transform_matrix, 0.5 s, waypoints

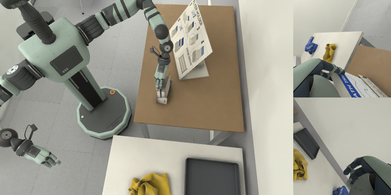R 500 -311 311, 47 1 -88, 80 43 42, 28, tips 13 12 91, 13 68 91, 5 37 62, -8 34 55. L 473 312 168, 7 4 -100, -42 91 1, 81, tips 13 12 102, 18 -78 107, 3 -101 102, -11 -83 102. Base. Camera 849 -59 1110, -34 24 -91, 68 73 -7
right matrix: -0.381 0.799 0.466 0.500 0.904 0.428 0.006 -0.311 -0.195 0.423 -0.885 0.311; gripper: 0.028; thumb: 0.013 0.012 0.091; index: 0.013 0.068 0.091; middle: 0.005 0.037 0.062; ring: -0.008 0.034 0.055
left matrix: -0.906 -0.417 0.073 0.473 -0.416 0.909 0.039 0.312 -0.083 0.005 -0.997 0.168; gripper: 0.081; thumb: 0.013 0.012 0.102; index: 0.018 -0.078 0.107; middle: 0.003 -0.101 0.102; ring: -0.011 -0.083 0.102
base: 0.000 0.000 0.000

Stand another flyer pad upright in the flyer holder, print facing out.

right matrix: -0.388 0.795 0.466 0.500 0.901 0.434 0.010 -0.312 -0.195 0.424 -0.885 0.310; ring: -0.008 0.034 0.056
left matrix: -0.906 -0.417 0.073 0.473 -0.416 0.909 0.039 0.312 -0.083 0.005 -0.997 0.150; gripper: 0.074; thumb: 0.011 0.000 0.104; index: 0.016 -0.078 0.107; middle: 0.006 -0.077 0.106; ring: -0.010 -0.084 0.103
